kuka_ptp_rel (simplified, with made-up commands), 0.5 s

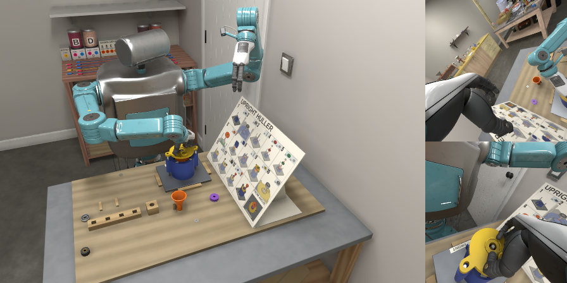R joints 104 3 -86 72 127 -81 -47, 423 77 144, -22 -13 -97, -49 87 0, 20, tips 17 22 107, 17 70 109, 6 45 63. L joints 126 41 -50 77 89 -110 11, 520 262 449, 0 1 -100, -86 50 0, 68, tips 15 -5 124, 23 -88 126, 7 -88 125. Torso joints 204. Base. Camera 1429 -210 881, -77 32 -55, 38 93 1

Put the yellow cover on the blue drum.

R: PTP_REL {A1 -0.58, A2 0.07, A3 -1.89, A4 0.05, A5 0.29, A6 1.57, A7 -1.26}
R: GRIP(5.0)
L: PTP_REL {A1 -0.08, A2 0.02, A3 -0.02, A4 0.02, A5 -0.01, A6 0.05, A7 -0.02}
L: GRIP(68.1)
